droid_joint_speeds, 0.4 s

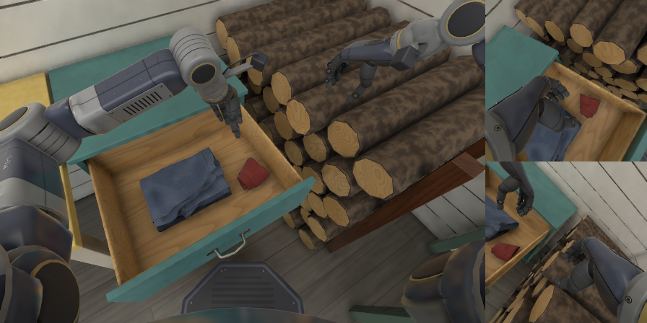R joints 64 90 -75 94 99 -65 -12, 524 -233 957, 5 5 -100, 76 65 7, 43, tips 15 18 125, 21 76 125, 4 76 126, -12 77 121, -28 78 109. L joints 25 77 -75 95 63 -87 73, 485 13 873, -29 -24 -93, -95 -2 30, 47, tips 15 -16 124, 21 -78 125, 4 -78 126, -13 -78 121, -27 -80 109. Torso joints 465. Base. Head 0 58. Camera 103 -1 1312, 53 0 -85, 0 -100 0

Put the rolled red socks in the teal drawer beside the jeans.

[0.00, 0.00, 0.00, 0.00, 0.00, 0.00, 0.00, 0.54, 0.000, 0.000, 0.000, 0.000, 0.000, 0.000, 0.000, 0.000, 0.000, 0.000, 0.000, 0.000, 0.000, 0.000, 0.000, 0.07, 0.25, 0.05, 0.48, -0.06, -0.26, 0.24, 0.41, 0.000, 0.006, 0.000, 0.000, -0.011, 0.000, 0.000, -0.009, 0.000, 0.000, -0.010, 0.000, 0.000, -0.010, 0.000, -0.001, 0.000, 0.000, 0.000, 0.00, 0.00]
